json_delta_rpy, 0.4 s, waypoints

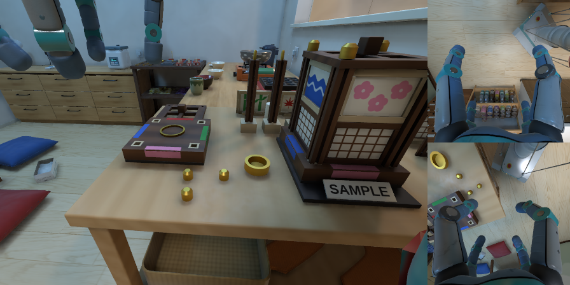R 343 -92 215, 0 1 -100, 38 93 1, 82, tips 0 -51 123, 44 0 123, 0 44 123, -44 0 123. L 337 381 331, 0 0 -100, 0 -100 0, 126, tips 0 73 123, 73 0 123, 0 -73 123, -73 0 123. Base. Head -41 30. Camera 146 -59 229, 66 -57 -50, -65 -76 0

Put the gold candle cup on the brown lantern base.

{"right": {"position": {"x": -8.7, "y": -65.1, "z": -43.0}, "rotation": {"roll": -0.4, "pitch": 0.2, "yaw": -15.2}, "grip": 0.48, "thumb": {"thumb_x": 0.0, "thumb_y": 15.2, "thumb_z": 0.0}, "index": {"index_x": -8.1, "index_y": 0.0, "index_z": 0.1}, "middle": {"middle_x": 0.0, "middle_y": -8.1, "middle_z": 0.1}, "ring": {"ring_x": 8.1, "ring_y": 0.0, "ring_z": 0.1}}, "left": {"position": {"x": 0.2, "y": -0.2, "z": 0.0}}}
